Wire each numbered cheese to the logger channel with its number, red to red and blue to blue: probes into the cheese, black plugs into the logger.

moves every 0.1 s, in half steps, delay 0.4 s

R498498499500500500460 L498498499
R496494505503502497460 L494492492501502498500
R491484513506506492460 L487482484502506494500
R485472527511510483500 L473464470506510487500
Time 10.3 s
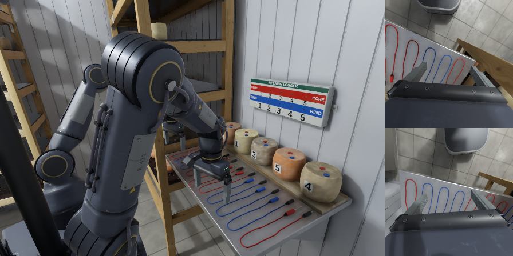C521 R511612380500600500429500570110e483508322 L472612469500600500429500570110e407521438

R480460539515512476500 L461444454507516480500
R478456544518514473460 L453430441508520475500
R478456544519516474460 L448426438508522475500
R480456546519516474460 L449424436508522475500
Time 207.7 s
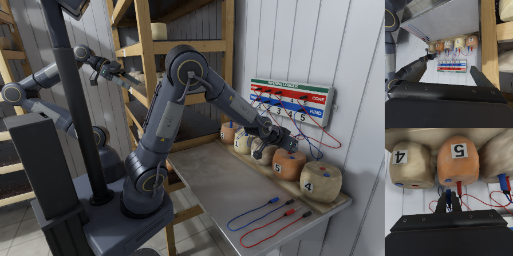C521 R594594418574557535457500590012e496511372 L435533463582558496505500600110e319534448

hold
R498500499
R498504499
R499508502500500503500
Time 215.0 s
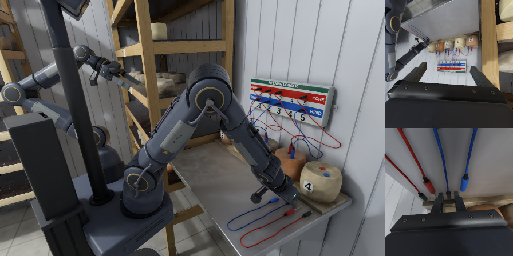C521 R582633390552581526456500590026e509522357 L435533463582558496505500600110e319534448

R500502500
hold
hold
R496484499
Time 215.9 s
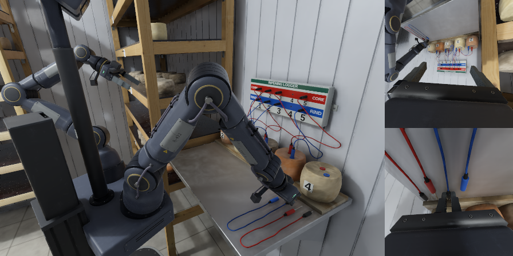C521 R582631389552581526456500590011e508521358 L435533463582558496505500600110e319534448

R463410547500496521500
R461406556498494524500
R461406556498494524500
R461406556499494523500
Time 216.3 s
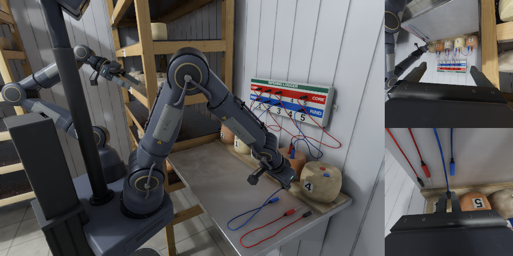C521 R578616393547584527454498589011e497512366 L435533463582558496505500600110e319534448

R459406557501494524500
R458404559501492524500
R458406559501492524500
R458404559499492523500
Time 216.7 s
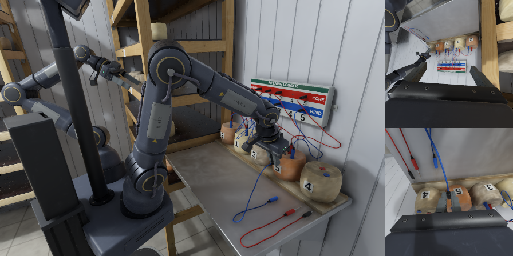C521 R570597404532591527452491587011e487508365 L435533463582558496505500600110e319534448

R462408560499494523500
R471408562500496518500
R495418564500498503500
R540440568500504479500
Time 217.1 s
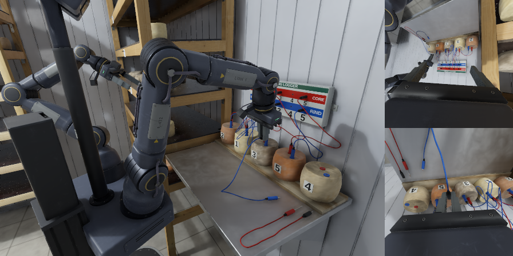C521 R561577416515595528450483585011e484507364 L435533463582558496505500600110e319534448

R578462566501512459500
R603484558503516444500
R602496544504516443500
R581502532502512457500
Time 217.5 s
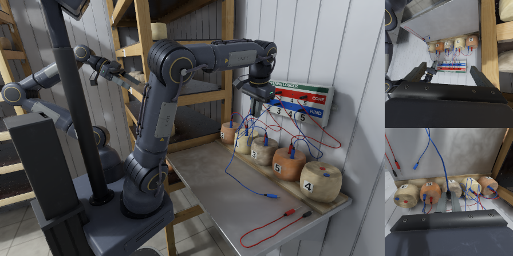C521 R558560429508596527449480584011e488508369 L435533463582558496505500600110e319534448

R556506521501506474500
R541508516502504486500
R532512512501502493500
R528512510
